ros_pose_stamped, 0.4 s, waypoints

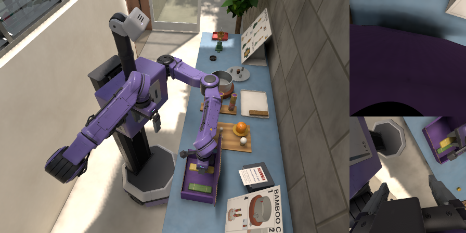R 260 -160 373, 0 0 -100, 100 0 0, 94. L 495 -98 120, 0 0 -100, 38 -93 0, 33. Base. Camera 665 -524 1042, -38 52 -77, 84 55 -4
right_pose: {position: {x: 0.2599, y: -0.1598, z: 0.3734}, orientation: {x: -0.707, y: -0.707, z: 0.001, w: 0.001}}
right_gripper: {position: 0.0940}
left_pose: {position: {x: 0.4945, y: -0.0983, z: 0.1199}, orientation: {x: -0.981, y: -0.193, z: 0.000, w: 0.002}}
left_gripper: {position: 0.0334}
base: {forward: 0.0000, left: 0.0000, turn_left: 0.000}

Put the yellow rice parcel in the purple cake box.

right_pose: {position: {x: 0.2598, y: -0.1598, z: 0.3734}, orientation: {x: -0.707, y: -0.707, z: 0.000, w: 0.001}}
left_pose: {position: {x: 0.4987, y: -0.0974, z: 0.0675}, orientation: {x: -0.981, y: -0.193, z: 0.000, w: 0.002}}
left_gripper: {position: 0.0288}
